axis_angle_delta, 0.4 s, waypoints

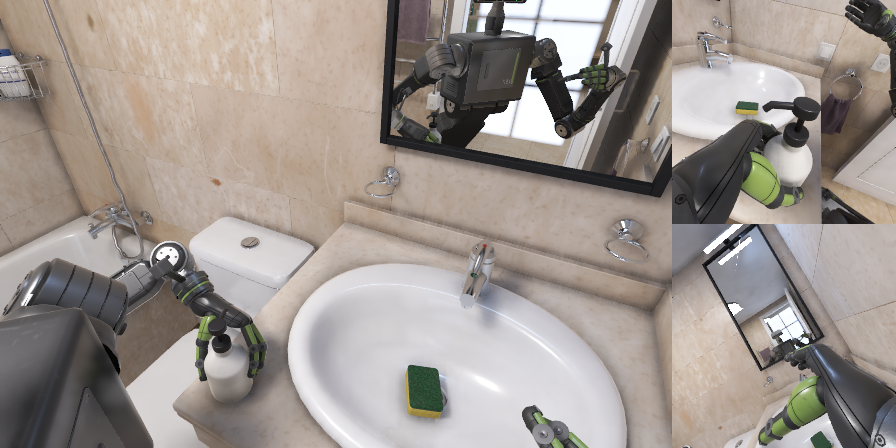R 382 -60 1173, -22 97 -13, 87 25 42, 96, tips 15 -12 123, 21 106 124, 4 106 125, -13 107 122, -28 104 102. L 176 290 914, -15 -72 -68, -98 21 0, 64, tips 15 -8 125, 21 -86 125, 4 -87 125, -12 -86 121, -28 -85 109. Camera 243 -158 1492, 22 80 -56, 96 -28 -1

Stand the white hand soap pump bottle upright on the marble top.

right position: 0.0 0.1 0.0
left position: 0.0 0.0 0.1; rotation: -0.41 0.90 0.16 0.2; gripper: 7.1; thumb: 0.0 0.4 0.0; index: 0.0 -0.4 0.0; middle: 0.0 -0.5 0.0; ring: 0.0 -0.5 0.0; little: 0.1 -0.2 0.0
